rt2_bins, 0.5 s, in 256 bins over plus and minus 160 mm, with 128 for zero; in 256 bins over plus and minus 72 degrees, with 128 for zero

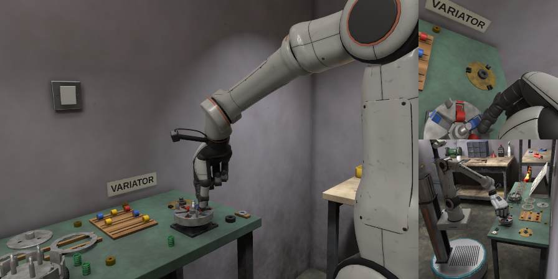R 523 -258 76, -4 3 -100, 69 -72 -5, 5, tips 36 49 176, 32 88 177, 9 62 105, -14 56 94, -30 54 88. Camera 66 444 370, 53 -84 -14, -85 -53 -3

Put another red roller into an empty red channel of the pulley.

0 128 128 128 128 128 128 239 126 127 129 128 128 129 128 128 128 128 128 128 128 128 128
